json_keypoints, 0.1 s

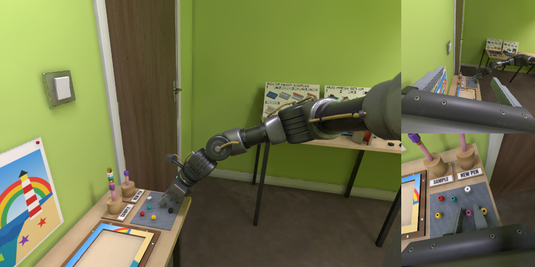R 664 -312 28, 56 30 -77, 48 -88 0, 24. L 536 147 503, 45 -86 -24, -89 -44 -9, 110. Camera 180 79 524, 59 -71 -37, -76 -65 2
{"right": {"points": [597.2, -348.4, 121.2, 653.2, -292.7, 28.2, 674.5, -331.7, 28.3]}, "left": {"points": [482.1, 250.0, 532.6, 478.4, 118.2, 497.3, 594.3, 175.9, 509.3]}}

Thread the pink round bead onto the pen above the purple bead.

{"right": {"points": [596.5, -347.7, 113.9, 652.7, -292.0, 21.0, 674.0, -331.0, 21.1]}, "left": {"points": [481.4, 249.5, 532.8, 478.0, 117.7, 497.6, 593.8, 175.6, 509.5]}}
